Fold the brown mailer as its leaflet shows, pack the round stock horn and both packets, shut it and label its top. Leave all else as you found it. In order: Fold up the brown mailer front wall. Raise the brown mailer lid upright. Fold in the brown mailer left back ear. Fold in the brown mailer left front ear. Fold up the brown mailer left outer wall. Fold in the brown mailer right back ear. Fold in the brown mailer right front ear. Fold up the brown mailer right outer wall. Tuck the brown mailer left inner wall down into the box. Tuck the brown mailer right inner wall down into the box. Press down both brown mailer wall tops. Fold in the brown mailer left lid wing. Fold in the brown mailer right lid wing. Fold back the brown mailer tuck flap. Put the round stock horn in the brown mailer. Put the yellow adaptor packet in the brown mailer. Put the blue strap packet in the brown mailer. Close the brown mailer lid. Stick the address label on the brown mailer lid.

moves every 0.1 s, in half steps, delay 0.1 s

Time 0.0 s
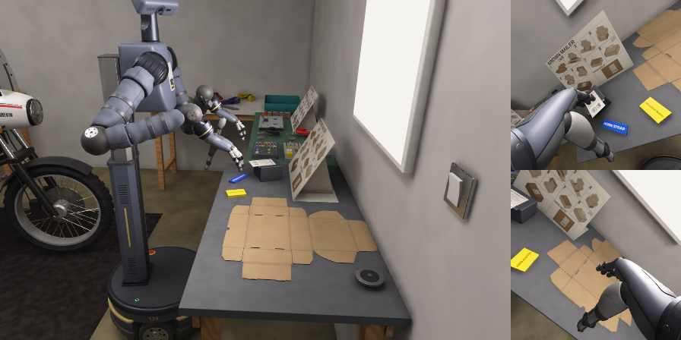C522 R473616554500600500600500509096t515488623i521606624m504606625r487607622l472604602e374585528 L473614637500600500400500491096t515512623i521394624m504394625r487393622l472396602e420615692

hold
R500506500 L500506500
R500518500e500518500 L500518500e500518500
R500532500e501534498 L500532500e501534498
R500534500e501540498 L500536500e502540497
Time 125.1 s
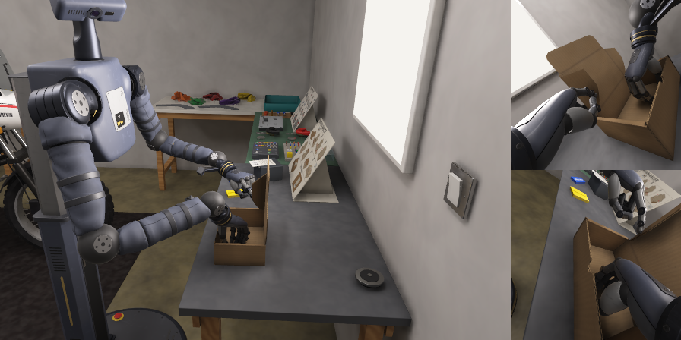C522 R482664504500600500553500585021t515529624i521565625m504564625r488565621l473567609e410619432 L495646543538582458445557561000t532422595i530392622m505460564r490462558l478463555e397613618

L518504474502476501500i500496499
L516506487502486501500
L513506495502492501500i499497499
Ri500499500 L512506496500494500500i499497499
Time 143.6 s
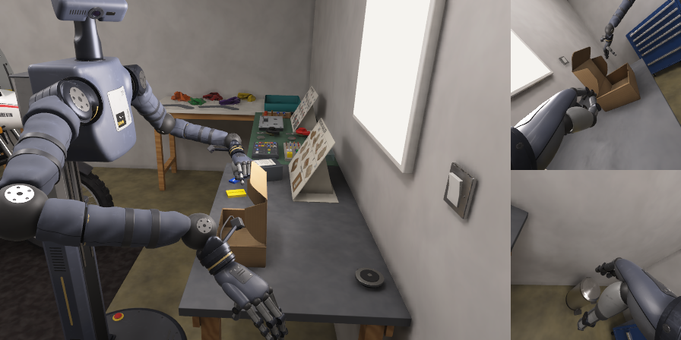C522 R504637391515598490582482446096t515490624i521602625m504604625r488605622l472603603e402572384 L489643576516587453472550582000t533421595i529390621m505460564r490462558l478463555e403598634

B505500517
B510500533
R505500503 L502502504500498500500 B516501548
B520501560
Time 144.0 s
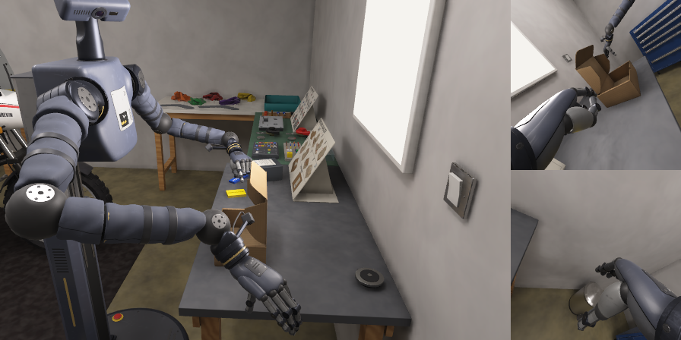C522 R511637397515598491585482450096t515490624i521602625m504604625r488605622l472603603e410572385 L488642581518587454469550581000t533421595i529390621m505460564r490462558l478463555e399598636

R505500506 L502502504 B522501568
R502500504 B523501570
B523501570
L497500501 B521501564
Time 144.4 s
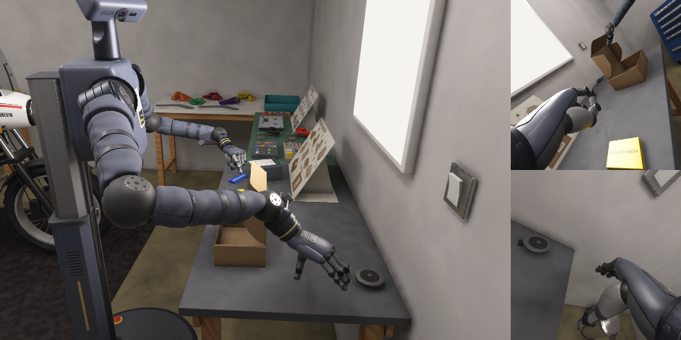C522 R545637432517598495594483469096t515490624i521602625m504604625r488605622l472603603e444572396 L482643606528587459451550572000t533421595i529390621m505460564r490462558l478463555e385598640

B518501555
B514501542
R498498496 L499498497 B509500526
R496498495 B503500510
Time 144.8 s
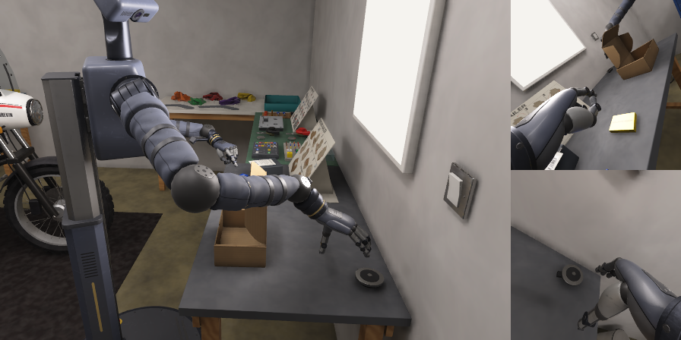C522 R562637458517598497597483483096t515490624i521602625m504604625r488605622l472603603e471572411 L475643621533587463442550564000t533421595i529390621m505460564r490462558l478463555e372598641

R496500492 L501496496
hold
hold
hold
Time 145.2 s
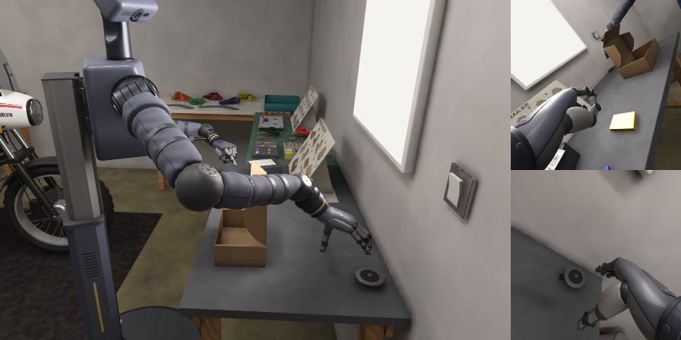C522 R563637460517598497597482484096t515490624i521602625m504604625r488605622l472603603e473572412 L473642622534587464441550563000t533421595i529390621m505460564r490462558l478463555e371598641

hold
hold
R498498499
L498500499
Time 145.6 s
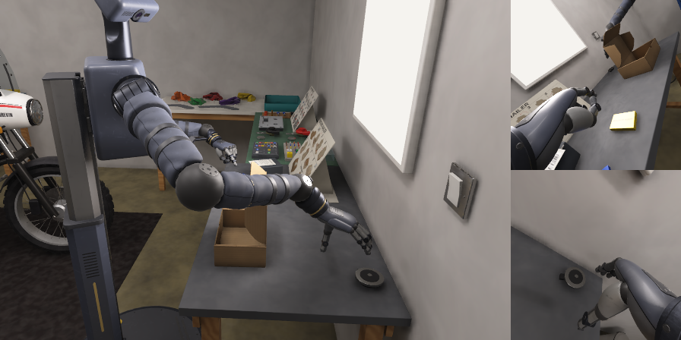C522 R563637460517598497597482484096t515490624i521602625m504604625r488605622l472603603e473572412 L474643623534587464441550563000t533421595i529390621m505460564r490462558l478463555e371598641

hold
R511500502500498500500
R549504509499490497500
R586508515499484497500
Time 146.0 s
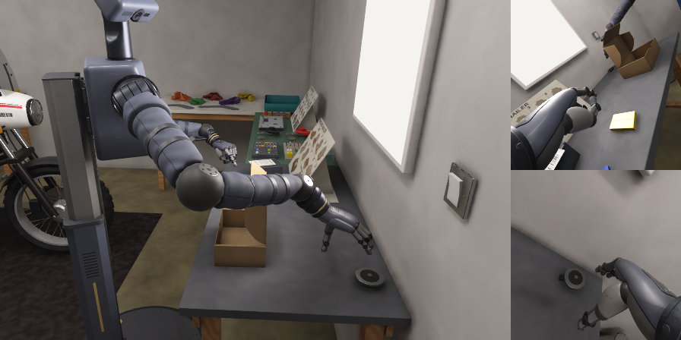C522 R565637461518598498597482486096t515490624i521602625m504604625r488605622l472603603e474572412 L474643623534587464441550563000t533421595i529390621m505460564r490462558l478463555e371598641

R600522517501482503500
R586536515499486512500 L502500501
R554556510500492524500
R524562504501496530500
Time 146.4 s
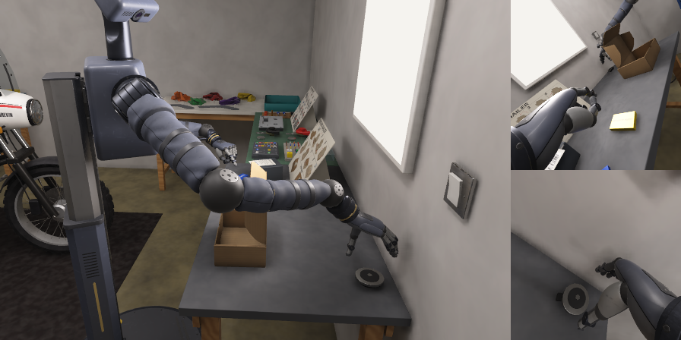C522 R583643464512599499599488497096t515490624i521602625m504604625r488605622l472603603e483579424 L474643623534587464441549563000t533421595i529390621m505460564r490462558l478463555e370598641

R506542499501498520500
R500514500
hold
hold
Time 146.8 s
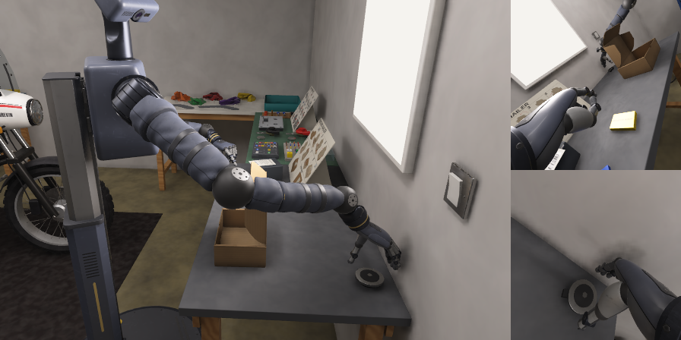C522 R585650464500600500600500498096t515490624i521602625m504604625r488605622l472603603e489582433 L474643623534587464441550563000t533421595i529390621m505460564r490462558l478463555e371598641

hold
hold
R499500497
hold
hold
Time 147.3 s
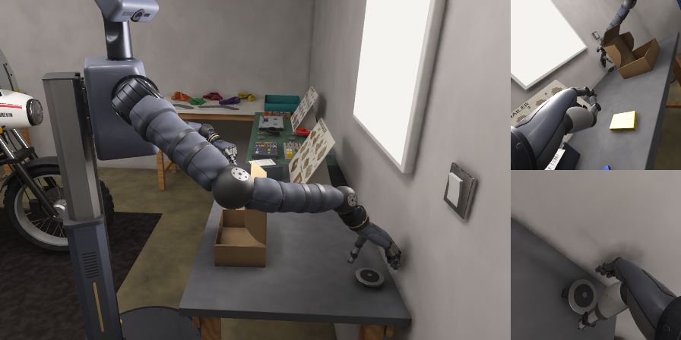C522 R584650464500600500600500498096t515490624i521602625m504604625r488605622l472603603e488582433 L474643623534587464441550563000t533421595i529390621m505460564r490462558l478463555e371598641

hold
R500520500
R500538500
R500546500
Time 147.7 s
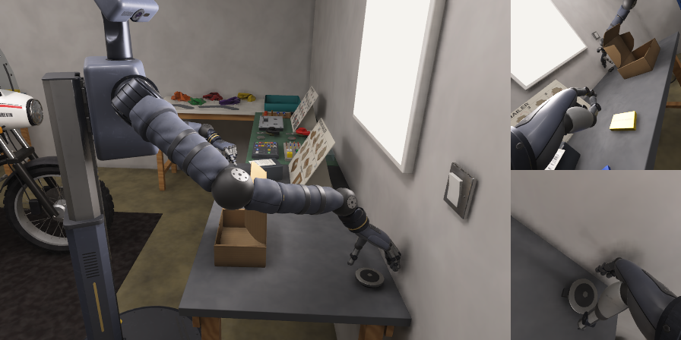C522 R584653464500600500600500498096t515490624i521602625m504604625r488605622l472603603e488582433 L474643623534587464441550563000t533421595i529390621m505460564r490462558l478463555e371598641

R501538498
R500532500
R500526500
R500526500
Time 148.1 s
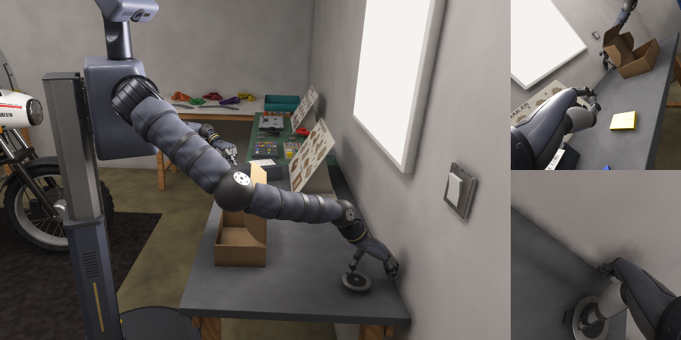C522 R585660464500600500600500498096t514488623i521602625m504604625r488605622l472603603e489586437 L474643623534587464441550563000t533421595i529390621m505460564r490462558l478463555e371598641

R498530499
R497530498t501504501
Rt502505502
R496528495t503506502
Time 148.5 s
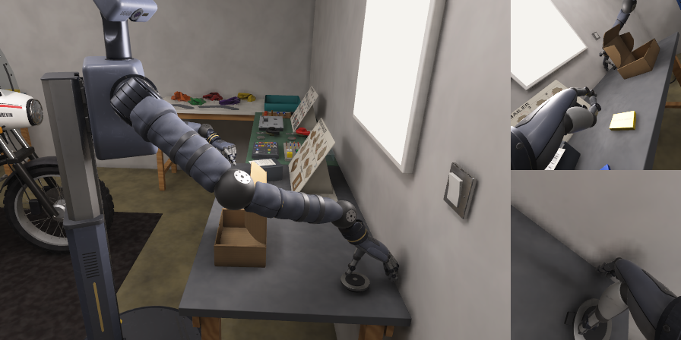C522 R585661464499600501600501498096t513486622i521602625m504604625r488605622l472603603e490586440 L473643623534587464441550563000t533421595i529390621m505460564r490462558l478463555e371598641

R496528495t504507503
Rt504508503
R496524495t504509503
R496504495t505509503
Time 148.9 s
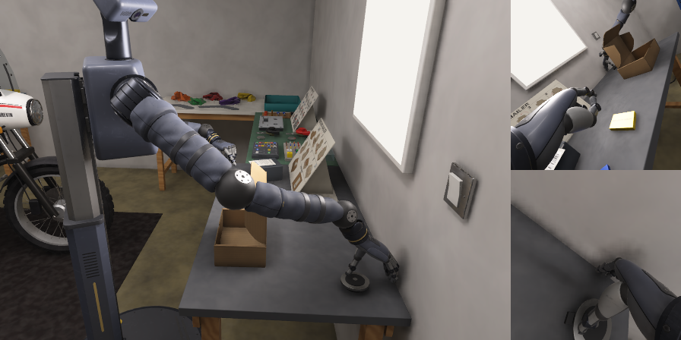C522 R585661464498600501600502498096t513486622i521602625m504604625r488605622l472603603e490586440 L473643623534587464441550563000t533421595i529390621m505460564r490462558l478463555e371598641

R496480495t505509503e493486471
R499460497t504508502
R498446499501496496500t501503501
R483454493499482497500t498496499
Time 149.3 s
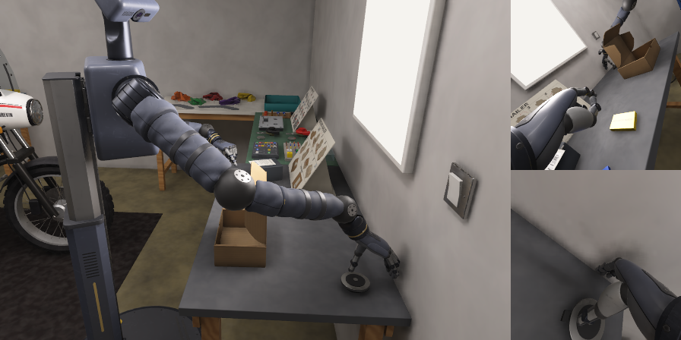C522 R585656464499600500600501498093t518496625i521602625m504604625r488605622l472603603e489584436 L474643623534587464441549563000t533421595i529390621m505460564r490462558l478463555e371598641

R469470489498466499500t497494498
R462488484500456500500
R461496483502452501500
R459500482502452501500
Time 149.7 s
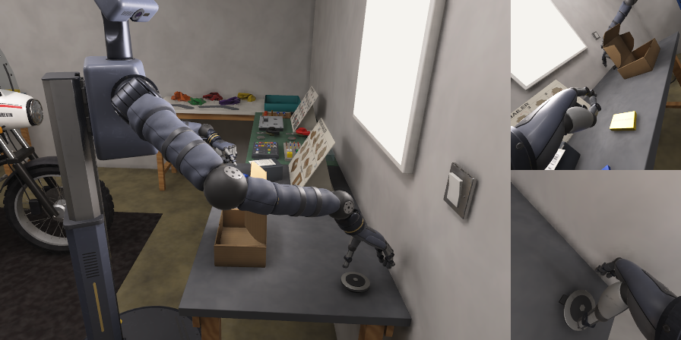C522 R579650462500600499598500519096t515491624i521602625m504604625r488605622l472603603e485579427 L474643623534587464441550563000t533421595i529390621m505460564r490462558l478463555e371598641

R462500484502454501500
R477498491500472500500
R492500497500490500500
hold
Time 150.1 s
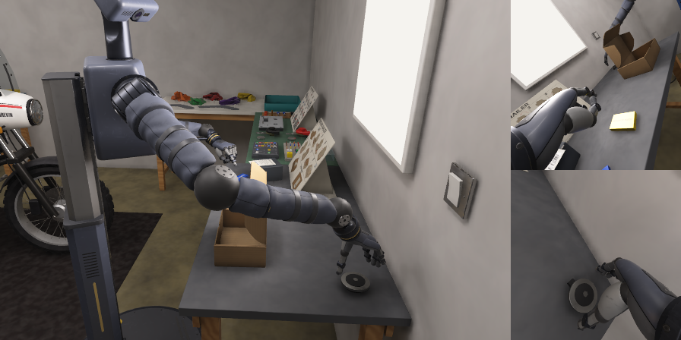C522 R572650459500600500588500548096t515490623i521602625m504604625r488605622l472603603e481576420 L474643623534587464441550563000t533421595i529390621m505460564r490462558l478463555e371598641

hold
R500520500
R501538498
R501544498
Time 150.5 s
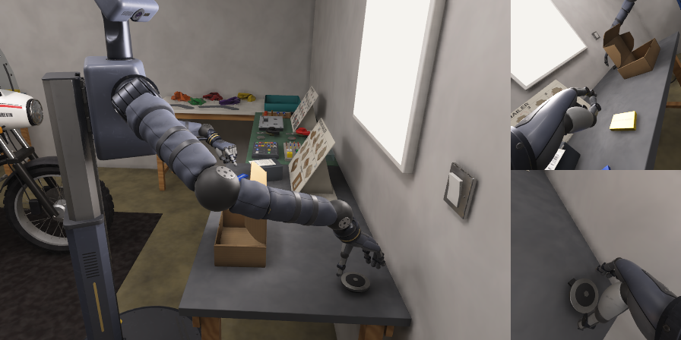C522 R572653459500600500588500548096t515490623i521603625m504604625r488605622l472603603e481576421 L474643623534587464441550563000t533421595i529390621m505460564r490462558l478463555e371598641

R503540499
R501534498
R500528500 L500500500
R500524500
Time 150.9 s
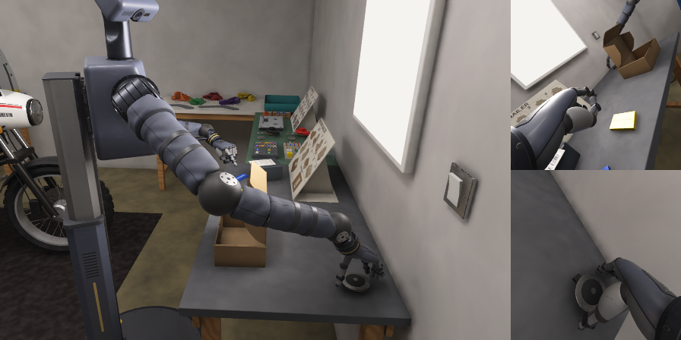C522 R572661458500600500588500548096t515490623i521603625m504604625r488605622l472603603e482581425 L474643623534587464441550563000t533421595i529390621m505460564r490462558l478463555e371598641

R500522500
R500514500
hold
hold
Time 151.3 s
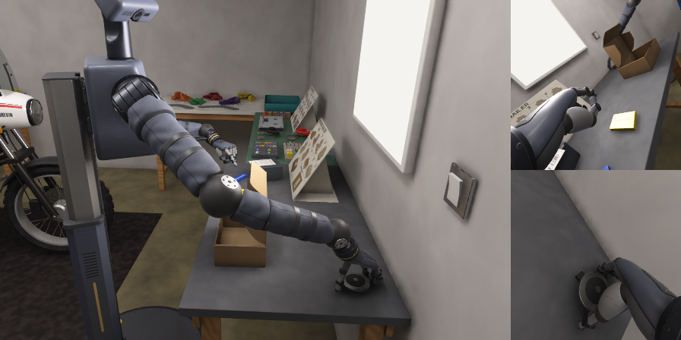C522 R572665459500600500588500548096t515490623i521603625m504604625r488605622l472603603e482584427 L474643623534587464441550563000t533421595i529390621m505460564r490462558l478463555e371598641

hold
Rt500512501i500493500m500492500r500492500l500494503
Rt500516501i500490500m500488500r500488500l501491504
Rt500514501i500489500m500488500r500489500l501492504
Rt500512500i500490500m500488500r500489500l500495503
Rt500499500i500501500m500488500r500488500l500489503
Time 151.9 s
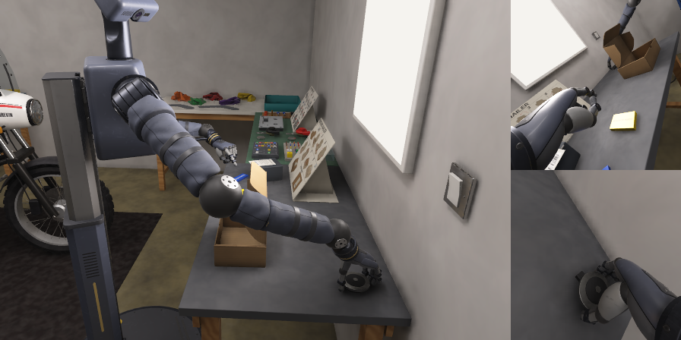C522 R572665458500600500588500548075t515503625i521593626m504593625r488594622l472596607e482584427 L474643623534587464441550563000t533421595i529390621m505460564r490462558l478463555e371598641

Rt500506500i500498500m500500499r500495500l500494502
Rt500519499i499493500m500500499
Rt501532497i499486500m500499499r500503500
Rt501532496i499484500m500493500r500497500l500501500
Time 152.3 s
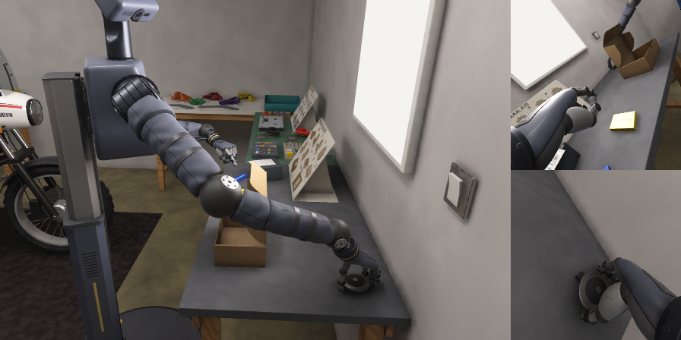C522 R572665458500600500588500548073t516503624i521592626m504589625r488586622l472588609e482584427 L474643623534587464441550563000t533421595i529390621m505460564r490462558l478463555e371598641

Ri499480500m500490500r500495500l500499500
R500490500l500498500
R500474500t502529496r500495500
R500452500502500497500r500495499
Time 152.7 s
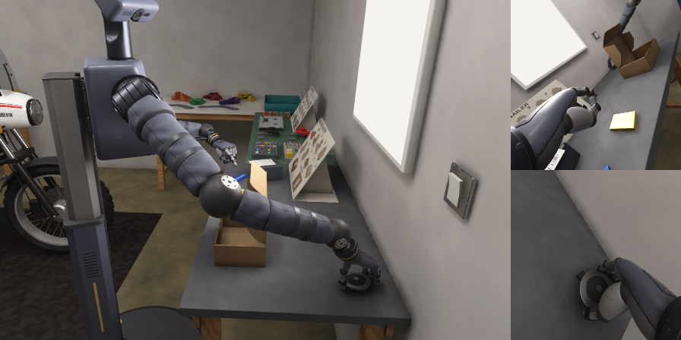C522 R572665459500600500588500548068t515508624i521593625m504589625r487586622l472588609e482584427 L474643623534587464441550563000t533421595i529390621m505460564r490462558l478463555e371598641

R498430499505500493500
R494414498505506489500i499479500m501494499r500499500e483448450
R488410499505518486500r501502500
R479426503506530487500
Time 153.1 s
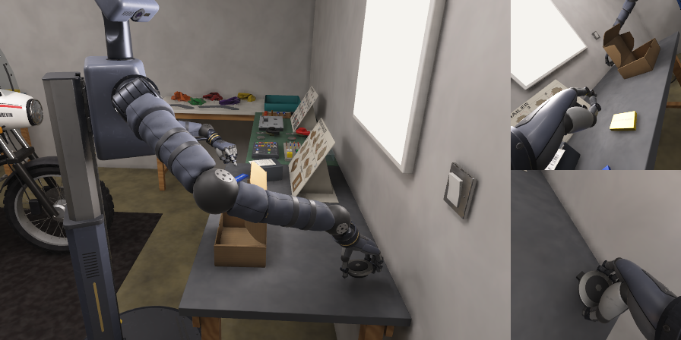C522 R572651458505600502588495546067t515508624i521593625m504587625r487583621l472587609e480576419 L474643623534587464441550563000t533421595i529390621m505460564r490462558l478463555e371598641

R475454505504538491500e468488469
R476476507503544492500m500495500r500497500
R477484506502548494500
R478484504502550494500
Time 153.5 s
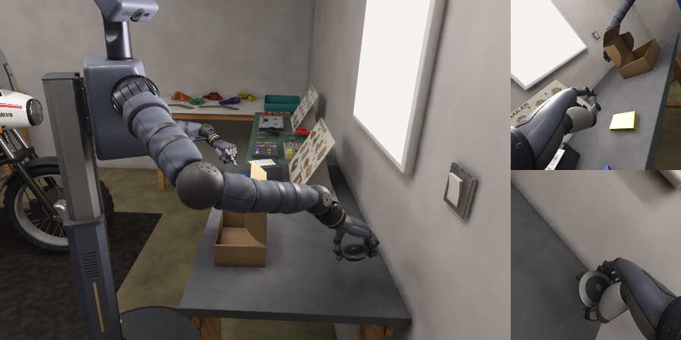C522 R568640459512599502596488526067t515508624i521593625m504587625r488585621l472587609e473571412 L474643623534587464441550563000t533421595i529390621m505460564r490462558l478463555e371598641

R477486506502550494500r500501500
R479488505501542496500
R489492502501524498500
Rr500498500
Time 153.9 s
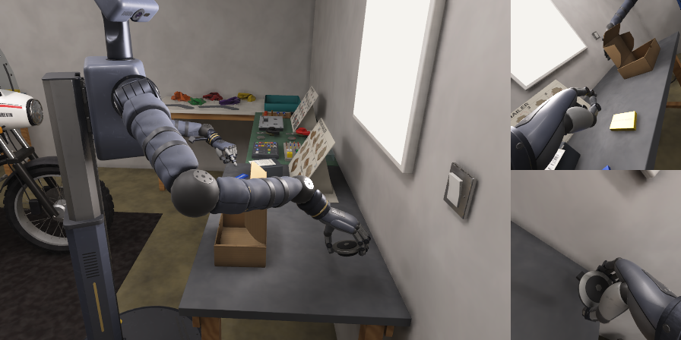C522 R563637460517599498598483488067t515508624i521593625m504587625r488584621l472587609e471575412 L474643623534587464441550563000t533421595i529390621m505460564r490462558l478463555e371598641

hold
hold
Rr501500500 B499500497
B496500488
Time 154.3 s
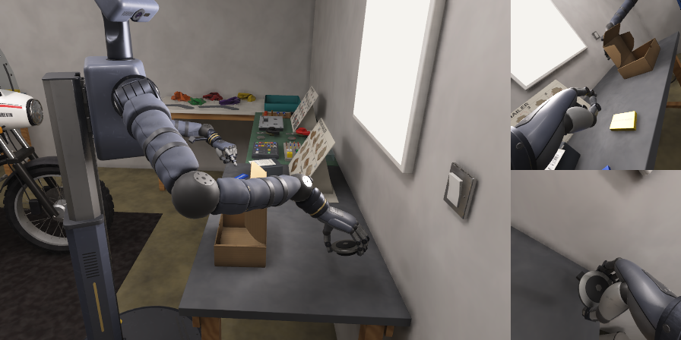C522 R563637460517599498597483484067t515508624i521593625m504587625r487583621l472587609e471576412 L474643623534587464441550563000t533421595i529390621m505460564r490462558l478463555e371598641

B490500472
R496498495r500499500 L499498497 B485501455
B480501441
R496496492 L499496494 B477501434
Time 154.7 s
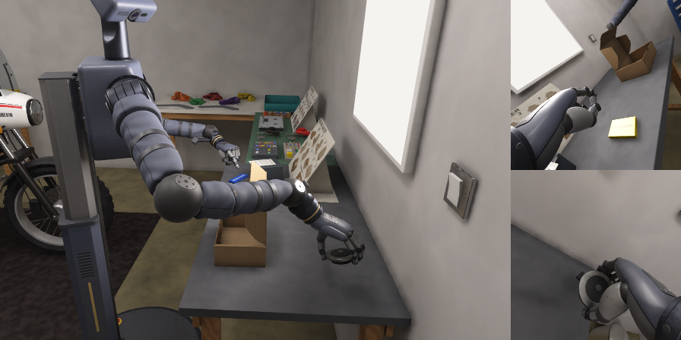C522 R555637447516599496596483478067t515508624i521593625m504587625r488584621l472587609e460576405 L478643615531587461445550567000t533421595i529390621m505460564r490462558l478463555e376598640

R497498498 B476502431
B477502430
R499498502498502499500 B478501436
B481501447
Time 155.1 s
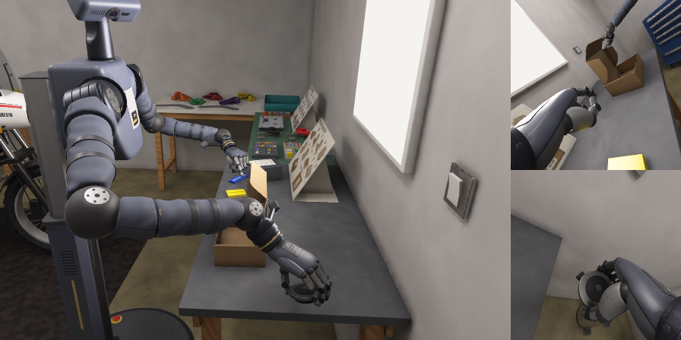C522 R530637415516599493590483461067t515508624i521593625m504587625r488584621l472587609e425575390 L485642595524587457458550576000t533421595i529390621m505460564r490462558l478463555e392598638

R501498503500500500500 B485501458
R502498504 B491500472
L501502503
R507500505t504530496 L501502506
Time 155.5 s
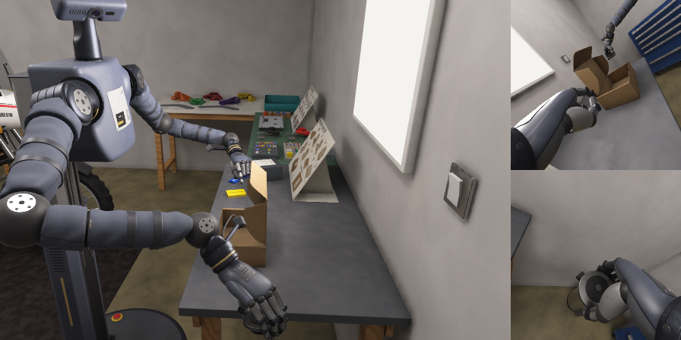C522 R504637392515598491583482447067t515508624i521593625m504587625r488584621l472587609e401576385 L488642576517587454471550582000t533421595i529390621m505460564r490462558l478463555e401598634

hold
hold
hold
hold
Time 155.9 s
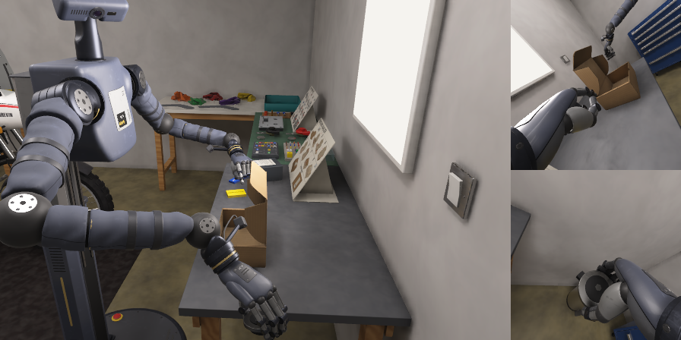C522 R505637392515598491583483447067t516509625i521593625m504587625r488584621l472587609e402576385 L488643577517587453471550582000t533421595i529390621m505460564r490462558l478463555e400598635

hold
Rt502529495r499500500
hold
hold
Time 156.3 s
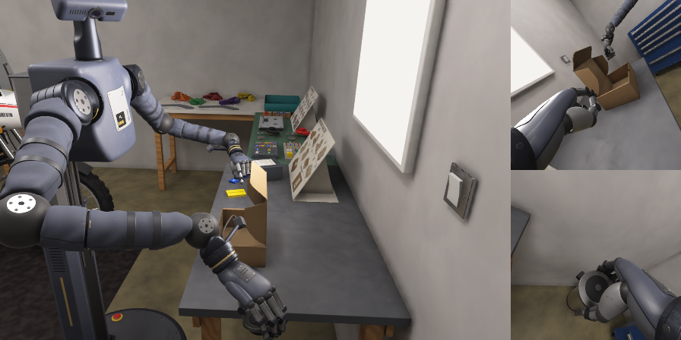C522 R505637392515598491583483447067t516509625i521593625m504587625r488584622l472587609e402576385 L488643577517587453471550582000t533421595i529390621m505460564r490462558l478463555e400598635

R476496546500484500500
R454496592500470500500
R442496613500464500500
R442496613500464500500t501529496i500478500r501499500
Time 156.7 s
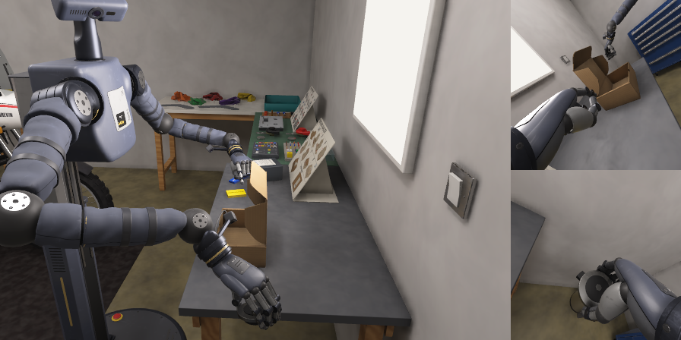C522 R502637399515598492587483453066t516509624i521593625m504587625r487584622l472587609e399574384 L488643577517587453471550582000t533421595i529390621m505460564r490462558l478463555e400598635

R444496614500462500500
R445496613502462501500
R446498611502462501500
R446498611500464500500
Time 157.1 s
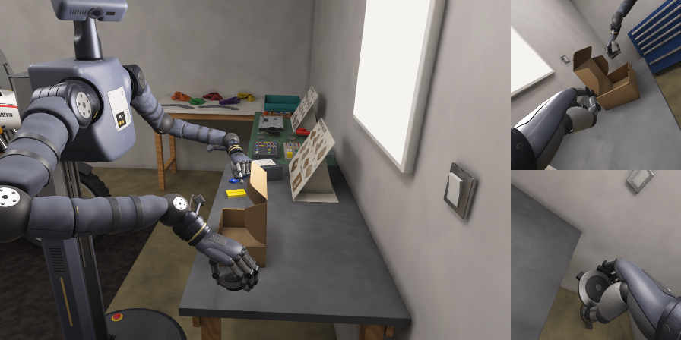C522 R490636423517598496596482478066t515509624i522593625m504587625r488584621l472587609e395572383 L488643577517587453471550582000t533421595i529390621m505460564r490462558l478463555e400598635

R445496613500464500500e503518507
R445496613502464501500
R449496613502464501500
R454498614501468503500
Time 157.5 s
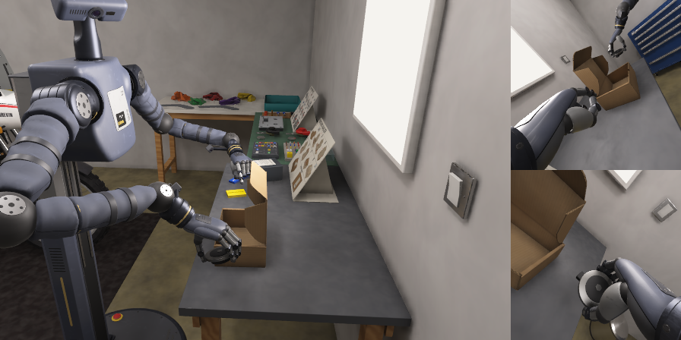C522 R477635450518598501598482508066t514509624i522593625m504587625r488584621l472587609e395576384 L488642577517587453471550582000t533421595i529390621m505460564r490462558l478463555e400598635

R469500617499480504500
R487502622498492506500
R498504627499500509500e565610603
R504504626499504509500e571596619
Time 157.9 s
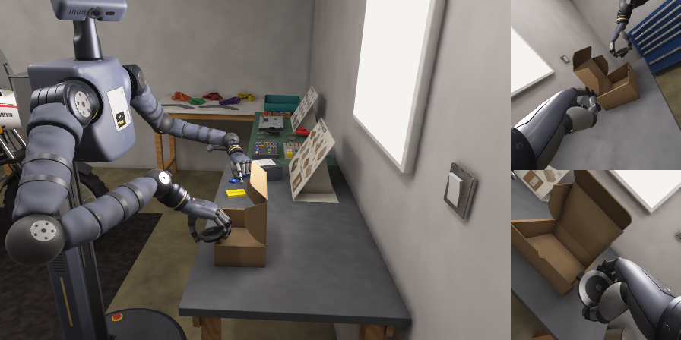C522 R470636472515599503596484523066t514509624i522593625m504587625r488584621l472587609e401594396 L488642577517587453471550582000t533421595i529390621m505460564r490462558l478463555e400598635

R511504622499506509500e568580627
R520506616498506511500e565562629
R538510601499508509500e562538618
R555514586499508509500t504529496i498478500
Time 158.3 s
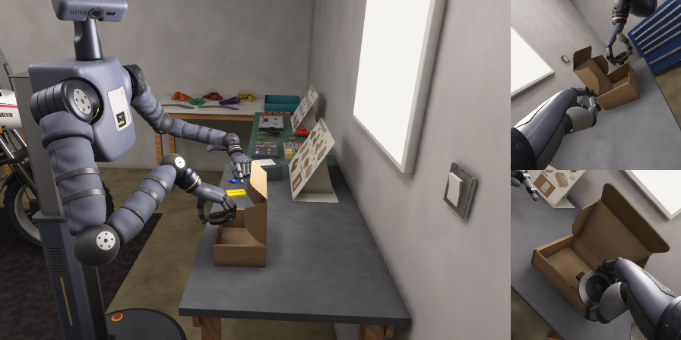C522 R472637498508600502598491520066t514509624i522593625m504587625r488584621l472587609e416612422 L488643577517587453471550582000t533421595i529390621m505460564r490462558l478463555e400598635

R567518572499508509500
R568522563500508507500
R554540542501506503500
R537560520502504501500
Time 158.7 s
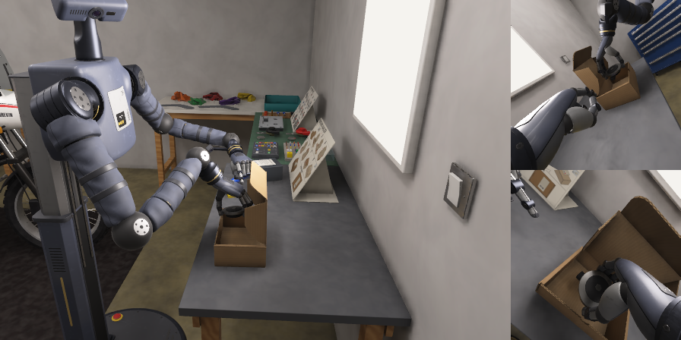C522 R485641517500600500599500514067t516508624i521593625m504587625r488584622l472587609e428614443 L488643577517587453471550582000t533421595i529390621m505460564r490462558l478463555e400598635

R521572505
R516572499
R509560497e492504497
R504546498
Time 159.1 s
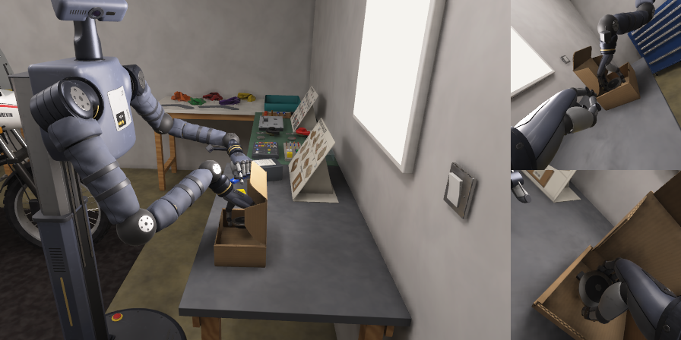C522 R491653520499600500599501512067t516508624i521593625m504587625r488583622l472587609e427616447 L488643577517587453471550582000t533421595i529390621m505460564r490462558l478463555e400598635

R501534498
R498526499
R500514500
Rt501529496m501495499
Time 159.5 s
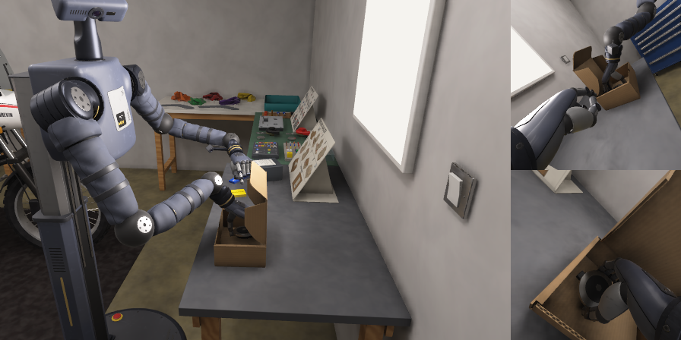C522 R492664520500600500599500512066t516509624i521592625m504587625r488584622l472587609e426616447 L488643577517587453471550582000t533421595i529390621m505460564r490462558l478463555e400598635

R500500500
hold
hold
Le495516487
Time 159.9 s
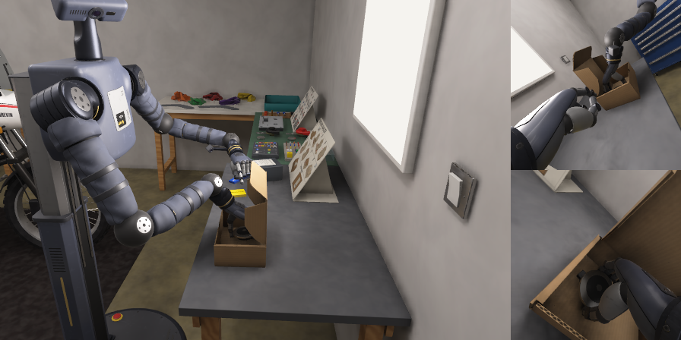C522 R492664520500600500599500512066t515509624i521592625m504586625r488584622l472587609e426617447 L488643577517587453471550582000t533421595i529390621m505460564r490462558l478463555e400598635

Le490532472
Le490540462
Le492540458
Le495536461
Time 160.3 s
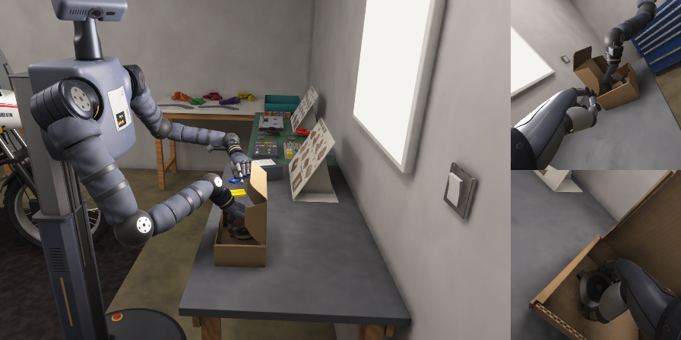C522 R492664520500600500599500512066t515509624i521592625m504586625r488584622l472587609e426616447 L488642577517587453471550582000t533421595i529390621m505460564r490462558l478463555e399603630

hold
hold
Rt502528496i499480500r500498499 L497498508502500501500
R500500500t501513499i499490501m500498500r500499500 L486492541512504503500
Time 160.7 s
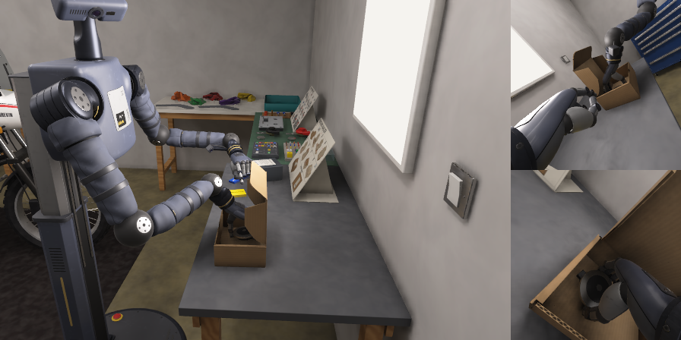C522 R492664520500600500599500512066t515509624i521592625m504586625r488584622l472587609e426617447 L488643577517587453471550582000t533421595i529390621m505460564r490462558l478463555e398608625

R498496499t500499500i500500501m500501500r500501500 L473486578524508507500
R498470499t500498500i500502500m500502500r500502500l500501500 L468482599530510509500
R496438499t500498500i500502500m500503500r500503500 L469486598532510510500
R482404498t500498500i500503500m500504500r500505500l500504499 L472508583534508511500
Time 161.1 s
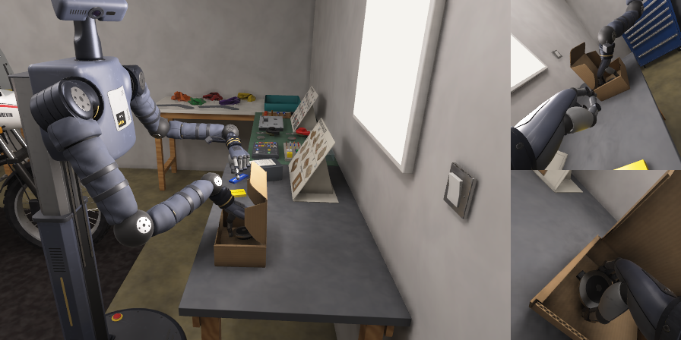C522 R492662520500600500599500512070t515506624i522594625m504587625r487584621l472587609e426616447 L483640592511593466473536589000t533421595i529390621m505460564r490462558l478463555e397600633

R465392488498498499500t500490500i500507500m500508500r500511500l500508497e512490479 L480532561538506512500
R439412461501494496500t500489500i500507500m500509500r500511500l500510497e490494447 L487556533538504512500
R421442431500490493500t500492500i499502500r500509500e461496415 L497564508533502508500
R419466406501490491500i499497500m500503500e440490389 L501544496518500505500
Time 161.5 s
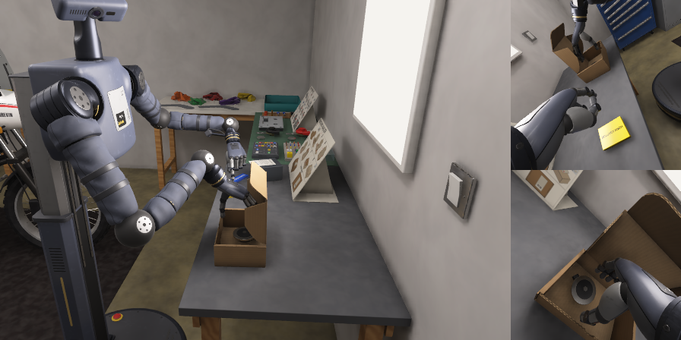C522 R487644518502600500599498513082t515500624i522600625m504594625r487593622l472593607e427615441 L479645606503599488475512596000t533421595i529390621m505460564r490462558l478463555e397593639

R431480392501490491500l500501500e432472373 L501514496
R455490382501492491500e428450364 L501500498503500499500
R478492373501492491500e430426362 L500500500
R492494371501492491500e430404365
